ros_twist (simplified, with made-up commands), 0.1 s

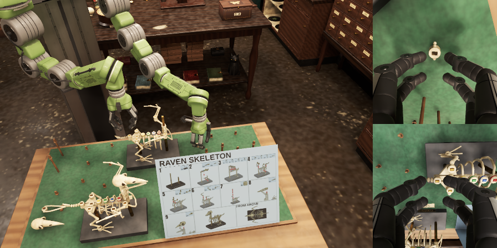R 497 -34 222, 4 -2 -100, 49 87 0, 24, tips 19 -20 147, 18 20 146, -18 20 146, -18 -20 146. L 649 244 46, 5 2 -100, -45 89 0, 26, tips 18 21 147, 18 -21 147, -18 -21 146, -18 21 146. Base. Camera 1314 -307 979, -59 42 -69, 61 79 -4

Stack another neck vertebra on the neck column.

right_twist: {linear: {x: 0.000, y: 0.000, z: 0.000}, angular: {x: 0.00, y: 0.00, z: 0.00}}
right_gripper: {position: 0.025}
right_thumb: {thumb_x: 0.000, thumb_y: 0.000, thumb_z: 0.000}
right_index: {index_x: 0.000, index_y: 0.000, index_z: 0.000}
right_middle: {middle_x: 0.000, middle_y: 0.000, middle_z: 0.000}
right_ring: {ring_x: 0.000, ring_y: 0.000, ring_z: 0.000}
left_twist: {linear: {x: 0.000, y: 0.000, z: 0.000}, angular: {x: 0.00, y: 0.00, z: 0.00}}
left_gripper: {position: 0.026}
left_thumb: {thumb_x: 0.000, thumb_y: 0.000, thumb_z: 0.000}
left_index: {index_x: 0.000, index_y: 0.000, index_z: 0.000}
left_middle: {middle_x: 0.000, middle_y: 0.000, middle_z: 0.000}
left_ring: {ring_x: 0.000, ring_y: 0.000, ring_z: 0.000}
cmd_vel: {linear: {x: 0.000, y: 0.000}, angular: {z: 0.00}}
